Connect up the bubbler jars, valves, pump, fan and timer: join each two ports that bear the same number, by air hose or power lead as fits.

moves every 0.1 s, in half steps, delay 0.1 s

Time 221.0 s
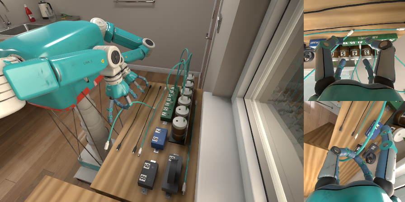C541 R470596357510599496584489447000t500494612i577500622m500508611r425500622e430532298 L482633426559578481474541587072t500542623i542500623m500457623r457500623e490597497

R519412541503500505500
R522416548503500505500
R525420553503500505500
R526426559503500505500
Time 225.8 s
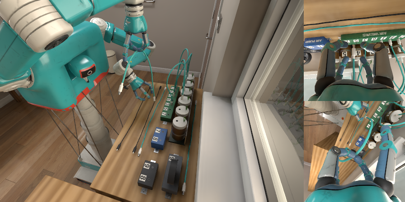C541 R485557389499600502584502446000t500494612i577500622m500508611r425500622e444517331 L494637417560578483475540588040t500526623i527500623m500473623r473500623e491597492

L536506488
L523502491m500498501
L509500496t500501500
hold
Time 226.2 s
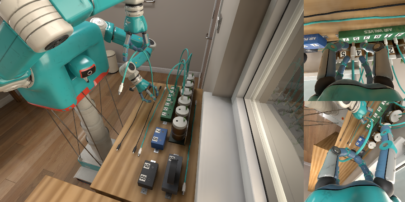C541 R485557389499600502584502446000t500494612i577500622m500508611r425500622e444517331 L500639415561578482475540588040t500527623i527500623m500473623r473500623e491595492

hold
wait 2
L501498496t500496500i495500500m500505500r504500500
L504498493t500495500r505500500
Lt500495500i494500500m500506500r505500500
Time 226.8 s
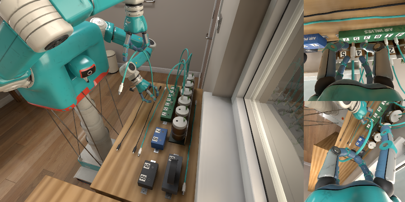C541 R485557389499600502584502446000t500494612i577500622m500508611r425500622e444517331 L500639414561578482475540588036t500525623i525500623m500475623r475500623e491595491

Lt500495500i494500500m500506500r505500500
Lt500495500i494500500m500506500r505500500
Lt500495500i494500500m500506500r505500500
Lt500495500i494500500m500506500r505500500
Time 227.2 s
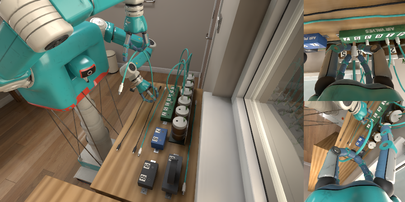C541 R485557389499600502584502446000t500494612i577500622m500508611r425500622e444517331 L500639414560578482475540588025t500519623i519500624m500481624r480500623e491595491

Lt500495500i494500500m500506500r506500500
Lt500495500i494500500m500506500r506500500
Lt500495500i494500500m500506500r506500500
Lt500499499i497500499m500503499r502500499
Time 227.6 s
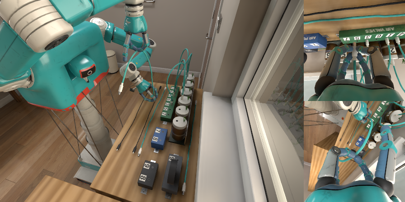C541 R485557389499600502584502446000t500494612i577500622m500508611r425500622e444517331 L500639414561578482475540588012t500513624i513500624m500488624r486500624e491595491

Lt500491495i486500492m500514492r513500493
Lt500483489i475500482m500525482r524500483
Lt500478485i469500475m500530475r530500477
Li471500477m500529477r529500478
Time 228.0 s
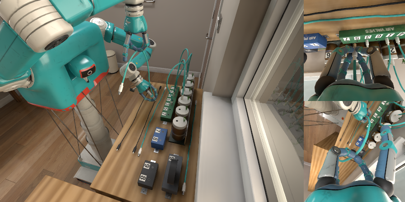C541 R485557389499600502584502446000t500494612i577500622m500508611r425500622e444517331 L500639414561578482475540588008t500511622i510500623m500490623r489500622e491595491

Lm500528478r528500479
Lt500485491i478500485m500521486r521500487
Lt500486492i479500486m500520487r520500488
hold
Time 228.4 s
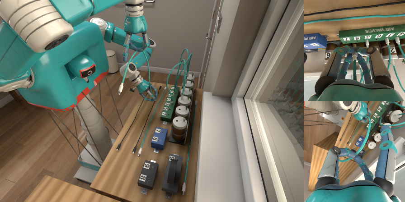C541 R485557389499600502584502446000t500494612i577500622m500508611r425500622e444517331 L500639414561578482475540588007t500511622i510500623m500490622r489500622e491595491

hold
hold
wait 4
R500506498500500502500 L502496498500500502500
R506516493 L508494500501500504500
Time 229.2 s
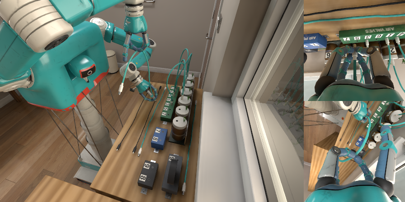C541 R485558389499600502584502446000t500494612i577500622m500508611r425500622e444517331 L500639413560578482475540588008t500511622i510500623m500490622r489500622e491595491

R511534488499502504500 L516490500503500507500
R514548483501502506500 L521488497502502511500
R517566477500504510500 L530488494503502515500
R523578472499504512500 L536488496502502517500
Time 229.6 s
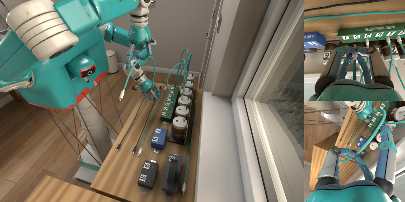C541 R489568385494600502583506444000t500494612i577500622m500508611r425500622e447524329 L505637413554583483472536589008t500511622i510500623m500490622r489500622e493592492

R525588469499504512500e520548492 L542490495502502519500
R526592467497504512500 L544494496503502521500
R525590469497504512500 L543498493503500521500
R523584470499504512500 L541504493502500519500
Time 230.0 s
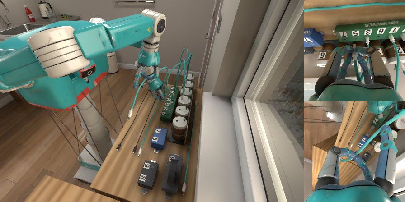C541 R495588378484599501580514442000t500494612i577500621m500508611r425500622e451535328 L515637412540590485468530590008t500511622i510500623m500490622r489500622e494588492

R520572474500502508500 L536512494503502515500m500521486r521500487
R515556481499502506500 L532520495502502511500
R509538488499502506500 L524526495502500509500
R506524491 L517528496501500506500
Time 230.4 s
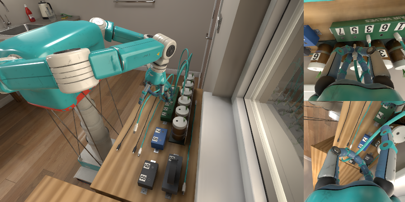C541 R498601374478598502578518440000t500494612i577500622m500508611r425500622e454544328 L522641410532594486466525591008t500512622i510500623m500490622r489500622e494589489

L511528496
R498500500 L507524497
L504518499
L502510500
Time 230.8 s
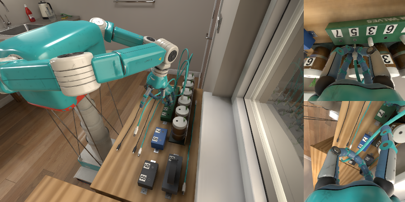C541 R499603373478598502578519440000t500494612i577500622m500508611r425500622e454545328 L524647410530594486466525591008t500512622i510500623m500490622r489500622e493591487

L500504500
hold
hold
hold
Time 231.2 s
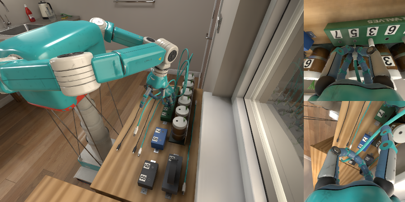C541 R499603373478598502578519440000t500494612i577500622m500508611r425500622e454545328 L524648410531594486466525591008t500512622i510500623m500490622r489500622e493591487

hold
L500502502
L500506502
L498512500
L498512500e501500496
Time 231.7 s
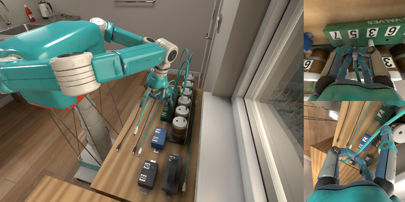C541 R499603373478598502578519440000t500494612i577500622m500508611r425500622e454545328 L524650410531594486466525591008t500512622i510500623m500490622r489500622e493592487

L500512500
L500510502
L498508502
L498508502t500484490i477500484m500523484r523500485
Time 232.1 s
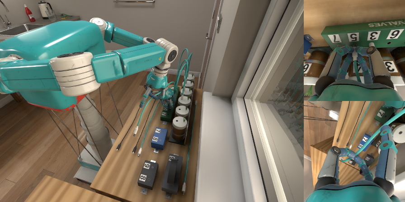C541 R499603373478598502578518440000t500494612i577500622m500508611r425500622e454545328 L524652410531594486466525591008t500512622i510500623m500490622r489500622e493593487

R500498500 L500506500t500482489i474500482m500525482r525500483
Lt500481487i472500479m500528479r528500480
Lt500480486i471500477m500529477r529500478
hold
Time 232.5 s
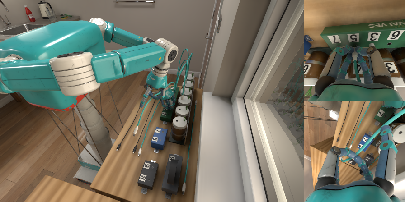C541 R499603373478598502578518440000t500494612i577500622m500508611r425500622e454545328 L524652410531594486466525591007t500511622i510500622m500491622r489500622e493593487

Lt500480487m500529478
L500508500
L500516500
L500524500
L500530502
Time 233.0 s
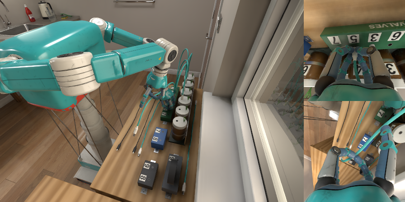C541 R499602373478598502578518440000t500494612i577500622m500508611r425500622e454545328 L524654409531594486466525591007t500511622i509500622m500491622r489500622e492594487

L500534502
L500530500
R502500498500500502500 L500522500
R504500499 L500512502
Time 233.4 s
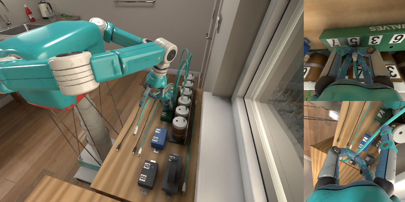C541 R498602373478598501578518440000t500494612i577500622m500508611r425500622e454545328 L524655410532594485466526591007t500511622i509500622m500491622r489500622e492594486

L502502500
L500496500
L500494500
hold
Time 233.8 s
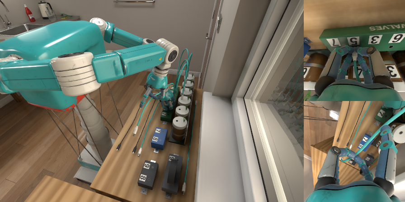C541 R499603373477597501578519440000t500494612i577500622m500508611r425500622e454546329 L524655410530594486466524591007t500511622i509500622m500491622r489500622e492594487

L500496500500500500500
hold
Lt500481487i472500478m500528478r528500479
Lt500492494i484500489m500516489r516500489
Lt500514501i511500500m500489500r490500500
Lt500530501i531500501m500469501r470500501
Lt500532501i534500501m500465501r467500501
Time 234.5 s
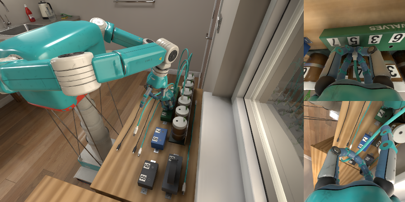C541 R499603373477597501578519440000t500494612i577500622m500508611r425500622e454545329 L524655410530594486466524591017t500518622i514500622m500487622r486500621e492594486

Lt500524500m500474500r469500499
Lt500517500m500489500r478500498
Lt500513500i510500500m500497500r486500498
Lt500511501i508500500
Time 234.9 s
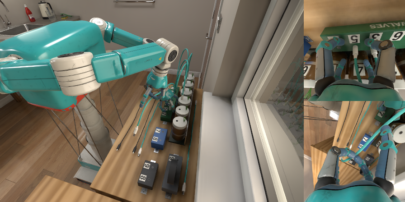C541 R499603373477597501578519440000t500494612i577500622m500508611r425500622e454545329 L524653409531594486466525591071t500542622i541500623m500457623r450500622e492593486

Lr498500500
L497508505t500497501i492500500m500509499r510500501
L494506507t500485499i477500496m500521495r525500499
L492502506t500477495i466500490m500531490r536500494
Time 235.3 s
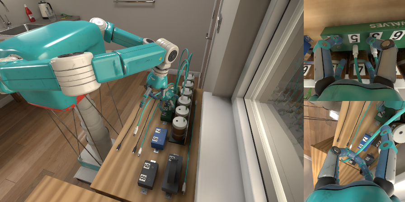C541 R499603373477597501578519440000t500494612i577500622m500508611r425500622e454545329 L524653410530594486466524591067t500542622i540500623m500462623r452500622e492593486

L487494505t500504501i507500501m500491501r501500501
L479482510496500499500t500512502
L468472515492502500500t500514503
L459464517490502500500m500491501r490500501
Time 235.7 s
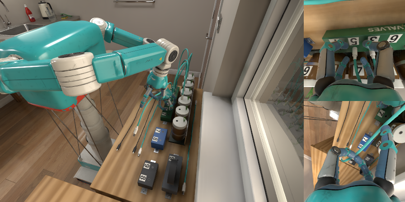C541 R499603373477597501578519440000t500494612i577500622m500508611r425500622e454545329 L521652411530594485466526590064t500540623i537500623m500463623r462500623e492593491

L449462509485502501500r493500500
L440460493482504500500r495500500
L434462473480506500500
L432464456480506500500
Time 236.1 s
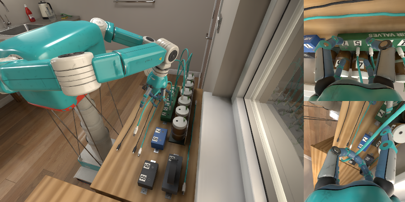C541 R499603373477597501578519440000t500494612i577500622m500508611r425500622e454545329 L510644411530592473468536588072t500543623i542500623m500458623r454500623e491594497

L428466437477504501500r502500500
L428466428475504501500r503500500
L426466426475506501500r503500500e494520456
L426468426476506499500e493518451
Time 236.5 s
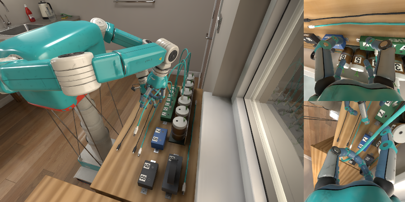C541 R499603373477597501578519440000t500494612i577500622m500508611r425500622e454545329 L495637397528586457471551581072t500543623i542500623m500458623r455500623e490599489

L429468424476506499500
L429468424475506501500r501500500
L426468426475506501500
L428468428475506501500
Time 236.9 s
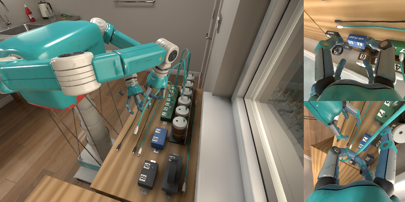C541 R499603373477597501578519440000t500494612i577500622m500508611r425500622e454545329 L479630380526576441475565572072t500543623i542500623m500458623r456500623e486604477

L437470435478504499500
L447474445482504500500
L460482460488504499500
L475488476492502500500
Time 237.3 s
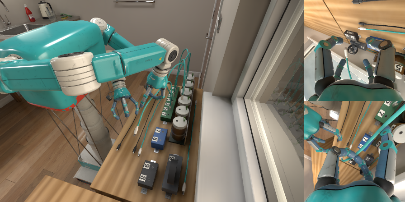C541 R499603373477597501578519440000t500494612i577500622m500508611r425500622e454545329 L467625367523567429477575562072t500543623i542500623m500458623r457500623e482608467

L486492489
hold
hold
L500498500
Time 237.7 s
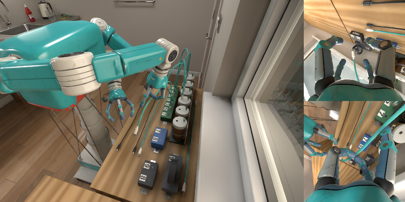C541 R499603373477597501578519440000t500494612i577500622m500508611r425500622e454545329 L464624364523565427477576561072t500543623i542500623m500458623r457500623e481608466

Lt500496500i496500500m500504500r504500500
L506498493498500500500t500488500i488500500m500512500r512500500
L516498485496500501500t500488500i488500500m500512500r512500500
L526498475494498501500t500488500i488500500m500512500r512500500
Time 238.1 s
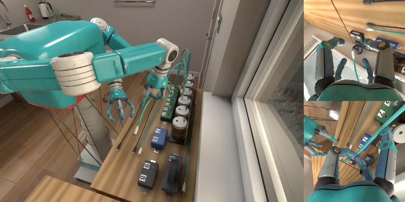C541 R499603373477597501578519440000t500494612i577500622m500508611r425500622e454545329 L466624362523564427477577560054t500533624i534500623m500466623r465500623e481608466

L534498467493498503500t500495499i494500499m500506499r506500499
L537500461t500488496i484500495m500516495r516500495
L539502462496500501500t500497499i497500499m500504499r504500499e504484482
L537504463t500491497i488500496m500513496r513500496e504484480
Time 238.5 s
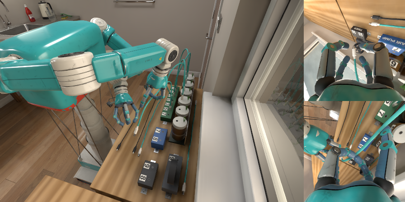C541 R499603373477597501578519440000t500494612i577500622m500508611r425500622e454545329 L475624355523561424475579556031t500523621i522500621m500479621r478500621e481606462

L535506465t500504502i505500502m500495502r495500502e502486480
L527504473
L518500484i507500503m500492503
L508498492
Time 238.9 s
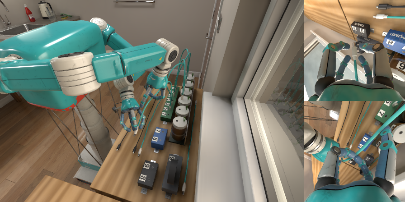C541 R499603373477597501578519440000t500494612i577500622m500508611r425500622e454545329 L481626349523561424475579556037t500526623i525500622m500475623r474500622e481604459

hold
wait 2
L498498502t500495500i495500500m500505500r504500501
L498500502
Lt500495500i495500500m500505500r505500500
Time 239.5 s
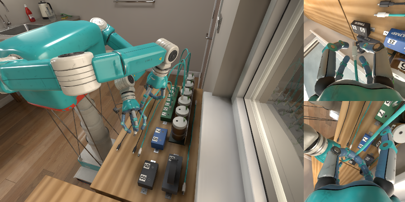C541 R499603373477597501578519440000t500494612i577500622m500508611r425500622e454545329 L481626348523561424475579556035t500524623i524500623m500475623r474500623e481604459

Lt500495500i495500500m500506500r506500500
Lt500495500i495500500m500505500r506500500
Lt500495500i495500500m500506500r506500500
Lt500495500i495500500m500506500r506500500
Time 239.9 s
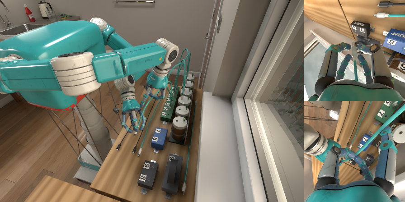C541 R499603373477597501578519440000t500494612i577500622m500508611r425500622e454545329 L481626348523561424475579556023t500518623i519500623m500482623r481500624e481604459

Lt500495500i495500500m500506500r506500500
Lt500495500i494500500m500506500r506500500
Lt500495500i494500500m500506500r506500500
Lt500499499i498500499m500502499r503500499
